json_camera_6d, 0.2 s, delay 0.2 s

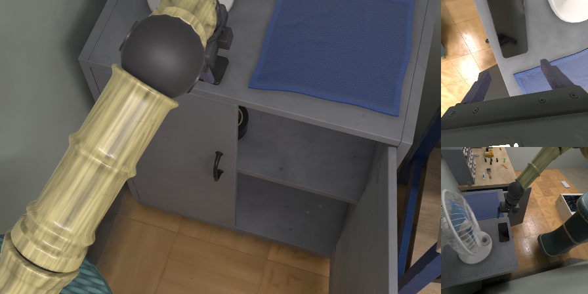R -10 -187 1182, 15 25 96, 27 -94 21, 94. Camera 1968, -2 -45 -89
{"arm": {"position": [-0.010, -0.187, 1.182], "rotation": [-0.951, -0.229, 0.207, 0.271, -0.940, 0.206], "gripper": 0.094}}

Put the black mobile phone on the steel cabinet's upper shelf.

{"arm": {"position": [-0.025, -0.193, 1.210], "rotation": [-0.936, -0.347, -0.064, 0.320, -0.910, 0.265], "gripper": 0.094}}
